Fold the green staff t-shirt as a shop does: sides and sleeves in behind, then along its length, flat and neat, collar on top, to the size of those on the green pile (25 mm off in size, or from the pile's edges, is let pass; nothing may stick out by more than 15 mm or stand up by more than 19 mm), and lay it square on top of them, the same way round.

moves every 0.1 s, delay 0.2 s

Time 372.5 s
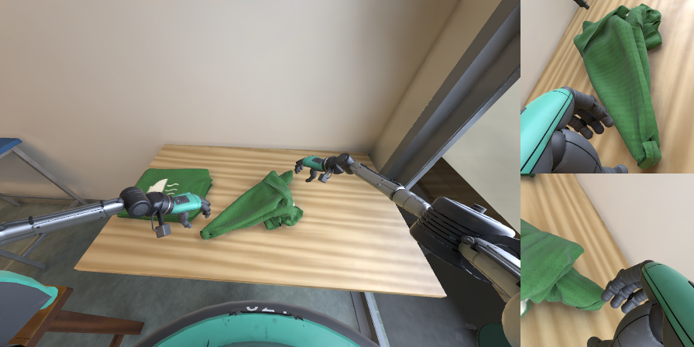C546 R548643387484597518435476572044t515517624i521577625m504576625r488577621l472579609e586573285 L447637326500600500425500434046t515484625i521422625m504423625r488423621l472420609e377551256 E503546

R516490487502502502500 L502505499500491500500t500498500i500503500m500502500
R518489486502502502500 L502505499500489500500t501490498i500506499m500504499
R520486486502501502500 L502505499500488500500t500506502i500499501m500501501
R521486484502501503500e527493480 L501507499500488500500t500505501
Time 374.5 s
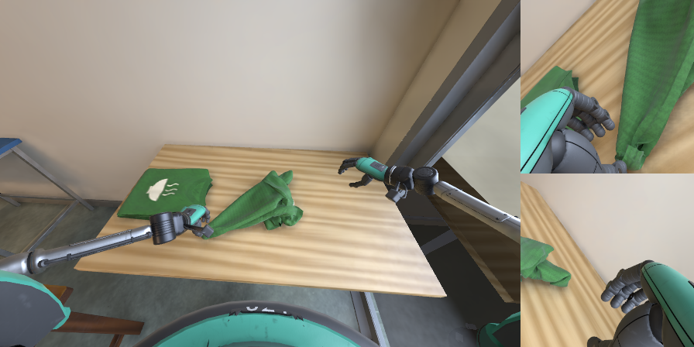C546 R582621362475591534446457573044t515517624i521577625m504576625r488577621l472579609e620563251 L450648325500600500485500401038t515480624i521427626m504427626r488426621l472424609e382565255 E503546

L500506499
L500509498500498500500
L499511498500497500500
L499512498500497500500
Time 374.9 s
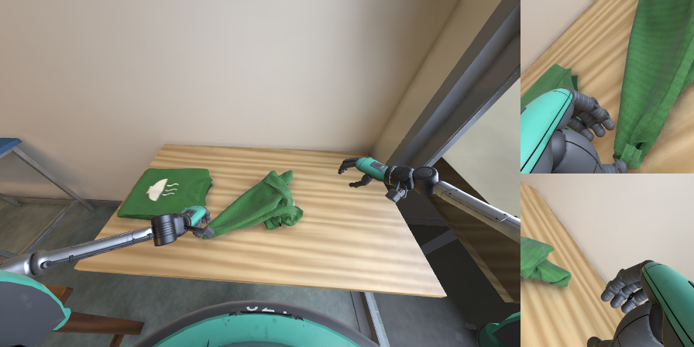C546 R582621362475591534446458573044t515517624i521577625m504576625r488577621l472579609e620563251 L449650325500600500487500401038t515480624i521427626m504427626r488426621l472424609e382566255 E503546

L499513498500497500500
L500512498500497500500
L500512497500497500500
L499510498
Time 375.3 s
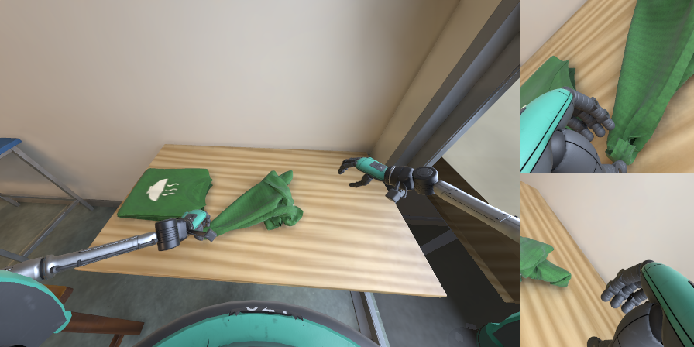C546 R582621362475591534446458573044t515517624i521577625m504576625r488577621l472579609e620563251 L449655324500600500491500400038t515480624i521427626m504427626r488426621l472424609e384569255 E503546

L500508499500498500500
L500504500
hold
hold
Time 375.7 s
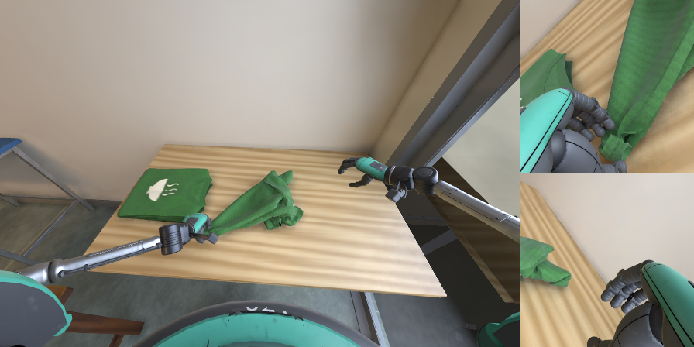C546 R582621362475591534446458573044t515517624i521577625m504576625r488577621l472579609e620563251 L449659324501600500494500400038t515480624i521427626m504427626r488426621l472424609e385571254 E503546

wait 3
Lt500494500i500506500m500506500r500504500l500505500
hold
Li500506500m500506500r500504500l500505500
Lt500495500i500506500m500506500r500504500l500505500
Lt500496500i500506500m500506500r500504500l500505500
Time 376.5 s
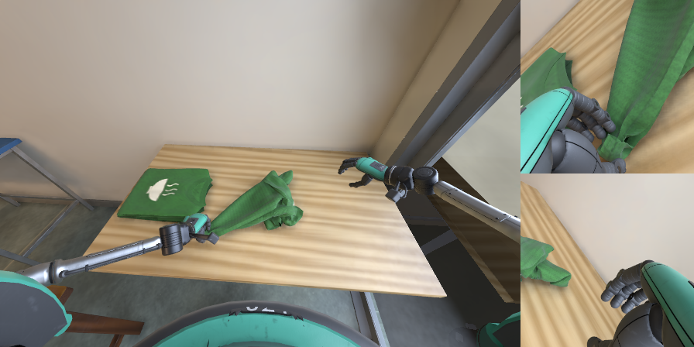C546 R582621362475591534446458573044t515517624i521577625m504576625r488577621l472579609e620563251 L449659324500600500494500400028t515475625i521432626m504432626r488430621l472428609e385571254 E503546

Lt500495500i500506500m500506500r500504500l500505500
Lt500496500i500507500m500506500r500504500l500505500
Lt500496500i500506500m500506500r500504500l500505500
Lt500495500i500507499m500507499r500504500l500505500
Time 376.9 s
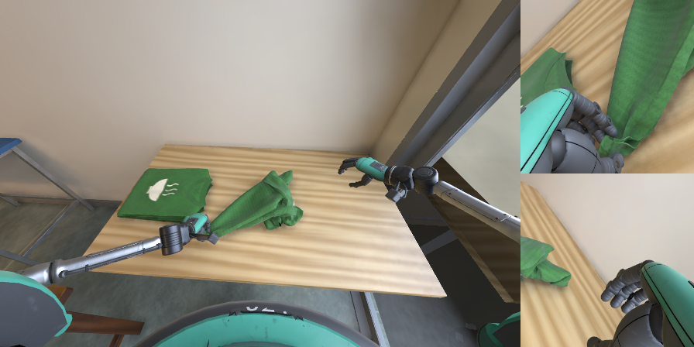C546 R582621362475591534446458573044t515517624i521577625m504576625r488577621l472579609e620563251 L449659324500600500494500400016t515470625i521439626m504439626r488434621l472434609e385571254 E503546

Lt500495500i500507499m500507499r500504500l501505500
Lt500495500i500506500m500506500r500504500l501505500
Lt500495500i500505500m500505500r500504500l500505500
Lt500494500i500506499m500506500r500504500l500505500
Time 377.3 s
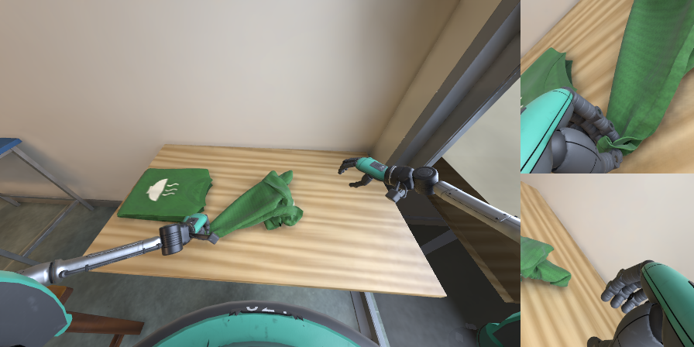C546 R582621362475591534446458573044t515517624i521577625m504576625r488577621l472579609e620563251 L449659324500600500494500400003t515465625i521447625m504447625r488439621l472441609e385571254 E503546

Lt500492499i500506498m500505499r500504500l500505500
Lt500488497i499507498m500504498r500506500l500507500
Lt502472488i498516493m501509494r500509500
Lt505458478i497524488m501513492
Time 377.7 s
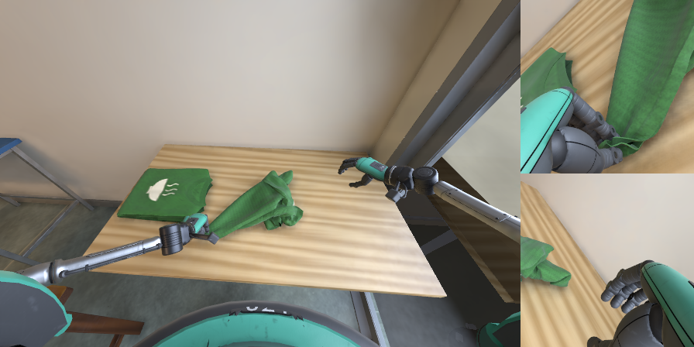C546 R582621362475591534446458573044t515517624i521577625m504576625r488577621l472579609e620563251 L449659324500600500494500400000t515464626i522448626m504450627r488444621l472447609e385571254 E503546

Lt507454473i497526486m502515491
hold
hold
hold
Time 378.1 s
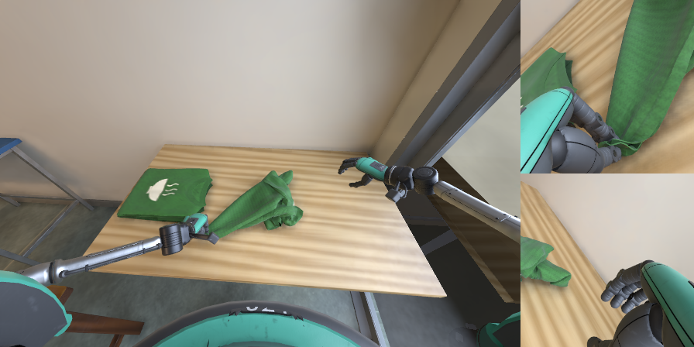C546 R582621362475591534446458573044t515517624i521577625m504576625r488577621l472579609e620563251 L449659324500600500494500400000t515462625i521449626m505449627r488452621l472451609e385571254 E503546

hold
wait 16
L501494500
L502487501
L502481502
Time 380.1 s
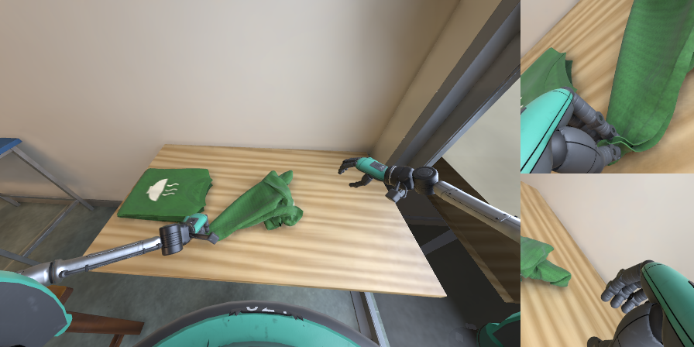C546 R582621362475591534446458573044t515517624i521577625m504576625r488577621l472579609e620563251 L449658324500600500494500400000t515461625i522449626m502450626r488453621l472451609e385571254 E503546

L503478503
L505476504
L505474505
L506472505501500500500
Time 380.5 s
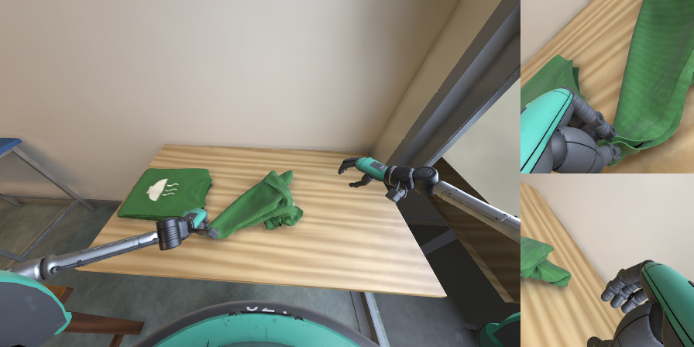C546 R582621362475591534446458573044t515517624i521577625m504576625r488577621l472579609e620563251 L451650325500600500494500400000t515461625i522449626m502450626r488453621l472451609e383568255 E503546

L507471506e497490506
L507471506502500500500
L507470507503500500500
L508471507503500500500
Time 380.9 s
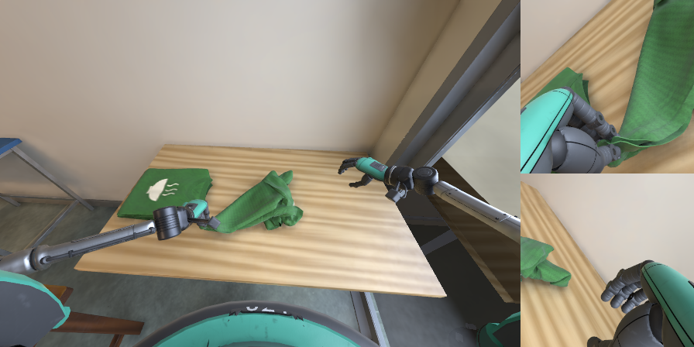C546 R582621363475591534446458573044t515517624i521577625m504576625r488577621l472579609e620563251 L453638327500600502494502400000t515461625i522449626m502450626r488453621l472451609e382565257 E503546

L508472508503500500500
L509473508504500500500
L508475507504500500500
L508477508504500500500
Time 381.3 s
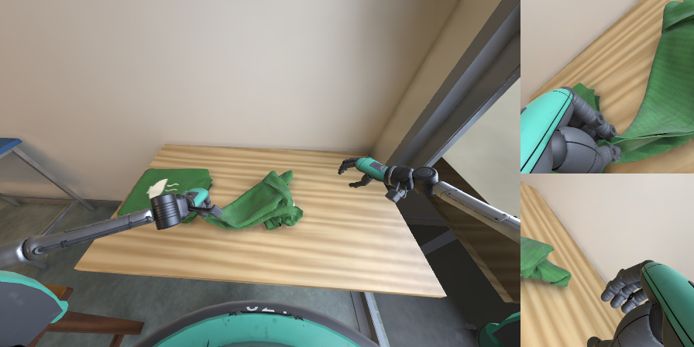C546 R582621363475591534446458573044t515517624i521577625m504576625r488577621l472579609e620563251 L456627330500600507494507400000t515461625i522449626m502450626r488453621l472451609e382563259 E503546

L507479508504500499500
L507483506504500499500
L505486505503500500500
L503491503
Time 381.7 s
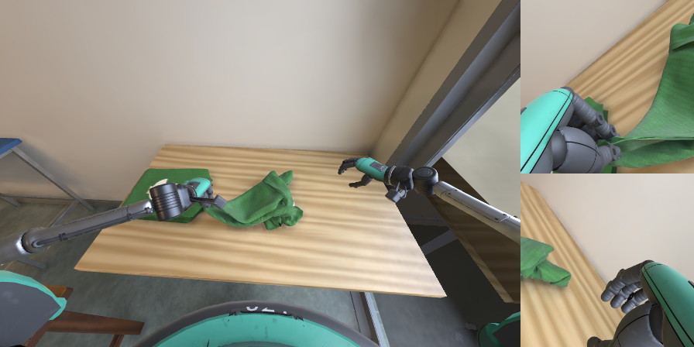C546 R582621362475591534446458573044t515517624i521577625m504576625r488577621l472579609e620563251 L459618333501599512495512401000t515461625i522449626m502450626r488453621l472451609e383563260 E503546

hold
hold
hold
hold
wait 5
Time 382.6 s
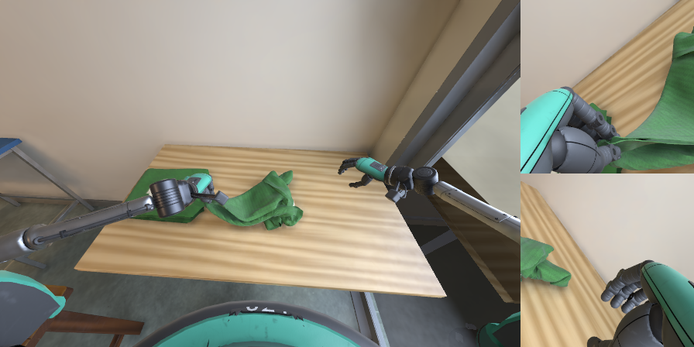C546 R582621362475591534446458573044t515517624i521577625m504576625r488577621l472579609e620563251 L460616334501599513494513401000t515461625i522449626m502450626r488453621l472451609e383564261 E503546

L500499500501500500500
R500499499 L502495502
R499499499501499501500 L503491503502500500500
R499498498 L504487505
R499498498501499501500 L504485506502500500500
R500498498502499501500 L505483507503500500500
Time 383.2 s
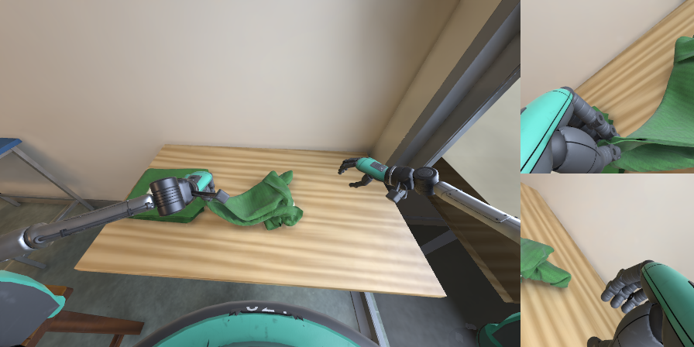C546 R582621362474590535446456572044t515517624i521577625m504576625r488577621l472579609e620563251 L461613336501599516494516401000t515461625i522449626m502450626r488453621l472451609e384564262 E503546

R499498498502499501500 L506482507503500499500
R499498498502499502500 L506481507503500499500
R499497498502499502500 L506480507504500500500e501497508
R499497498502499502500 L506479508504500500500
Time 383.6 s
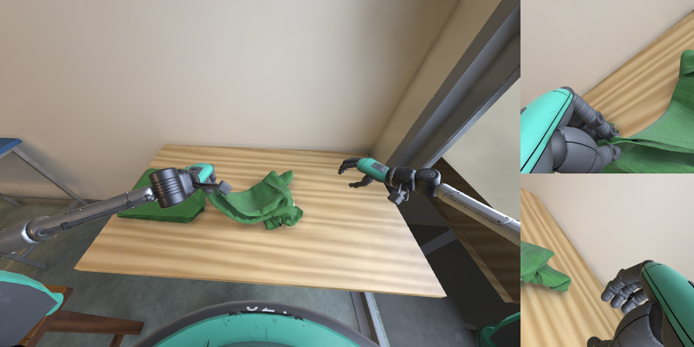C546 R581620361472589537445454570044t515517624i521577625m504576625r488577621l472579609e620564249 L463606339502598519495519402000t515461625i522449626m502450626r488453621l472451609e385564264 E503546

R499497497502499501500 L506478508504500500500
R499497497502498502500 L507477509504500500500
R498497497502498502500 L507476509504500500500
R498497497503498502500 L507475509504500500500
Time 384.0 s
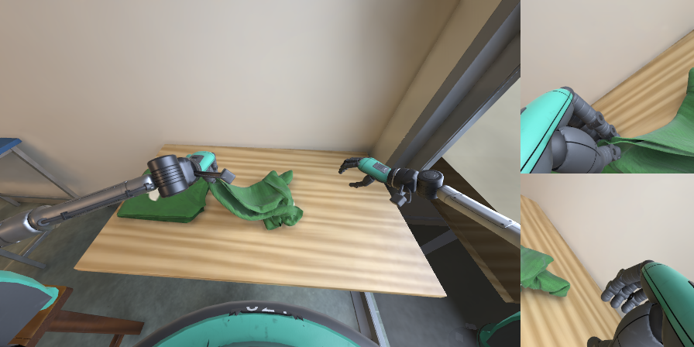C546 R581618360469587539445451567044t515517624i521577625m504576625r488577621l472579609e620565248 L466597342501597525495525403000t515461625i522449626m502450626r488453621l472451609e386563268 E503546

R498497498503499502500 L508474509505500499500
R498497497502499502500 L508474509505500499500
R498497497502498502500 L508473510505500500500
R499496497503498502500 L508472510505500500500m503514492
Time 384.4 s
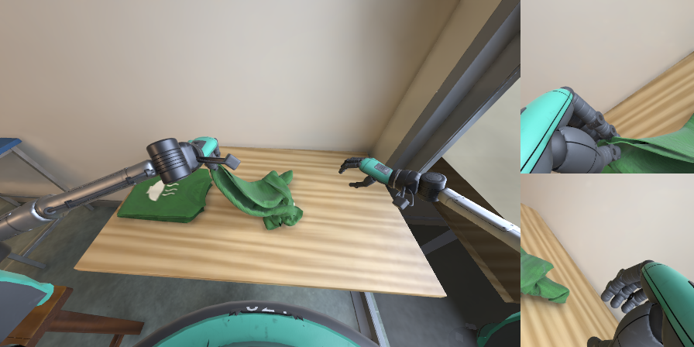C546 R580617359466585541445447565044t515517624i521577625m504576625r488577621l472579609e620566246 L469586346502595531495531405000t515461625i522449626m502450626r488453621l472451609e389564272 E503546

R499497497503498503500 L508471510506500500500
R498497497503498503500 L508471510506500500500
R498497497502498502500 L509471510506500499500e508495514
R498496497502498502500e497507495 L509470510506500499500
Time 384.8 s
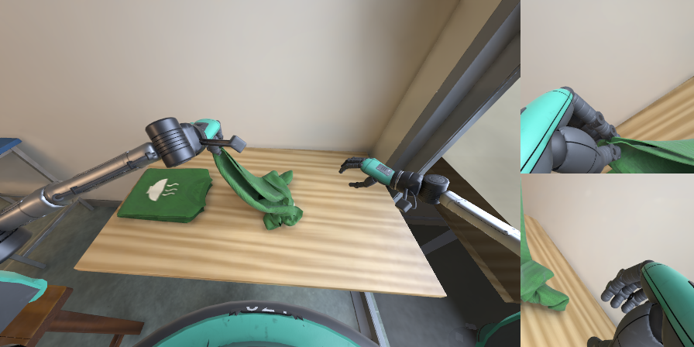C546 R579616358462582543446442561044t515517624i521577625m504576625r488577621l472579609e619568245 L472575351502592538495538408000t515461625i522449626m504450626r488453621l472451609e393563278 E503546

R499496497503498503500e495510495 L508470510506500500500
R498497496503498503500e495510495 L508469510506500500500
R499497496503498502500e496508495 L509469509506500499500
R498496497503498503500e495509496 L509469509506500499500
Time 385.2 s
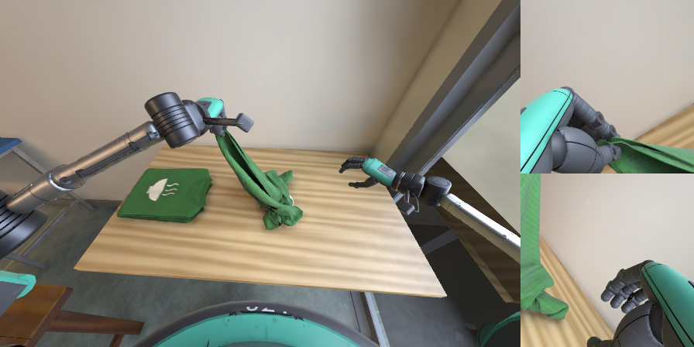C546 R579614357458579545446438557044t515517624i521577625m504576625r488577621l472579609e618571243 L476563355502589546495546411000t515461625i522449626m504450626r488453621l472451609e397561284 E503546

R498496497503498503500e495509496 L508469510507500500500
R498496497502498503500e495508496 L508469510507501500500
R498497496502498502500e495508496 L509469509506500499500
R499496497502499502500 L509468509506500499500
